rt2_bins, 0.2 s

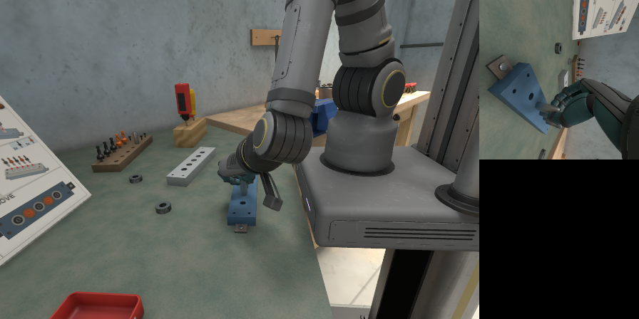R 306 53 923, -19 -68 -71, 97 -26 0, 11, tips 13 27 104, 20 50 105, 5 50 105. Base. Camera 262 509 1167, 10 -91 -39, -100 -9 -4

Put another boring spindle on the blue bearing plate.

0 127 127 126 128 128 128 255 129 128 128 128 128 128 128 128 129 128 128 128
